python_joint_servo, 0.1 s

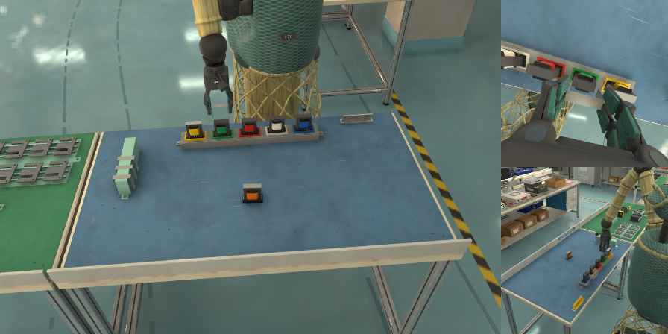R joints 160 11 -7 139 -24 -21 17, 484 -306 159, 1 0 -100, -9 -100 0, 59. Torso joints 614. Base. Camera 1687 -349 1027, -71 8 -70, 15 99 -4
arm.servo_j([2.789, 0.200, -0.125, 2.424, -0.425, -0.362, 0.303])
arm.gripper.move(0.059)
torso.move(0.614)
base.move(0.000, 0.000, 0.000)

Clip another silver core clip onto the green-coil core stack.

arm.servo_j([2.785, 0.199, -0.125, 2.423, -0.425, -0.358, 0.303])
arm.gripper.move(0.049)
base.move(0.000, 0.000, 0.001)
